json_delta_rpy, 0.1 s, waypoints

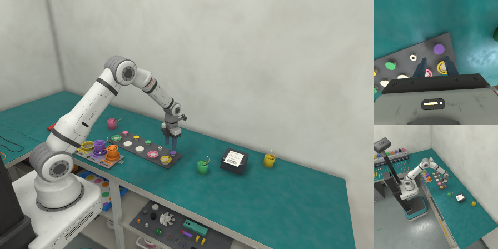R 613 -169 77, -1 0 -100, -33 -95 0, 45. Base. Camera -338 -671 807, 80 35 -48, 43 -90 7

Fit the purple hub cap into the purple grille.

{"arm": {"position": {"x": 8.2, "y": -14.0, "z": -13.1}, "rotation": {"roll": -0.2, "pitch": -0.4, "yaw": 1.4}}}
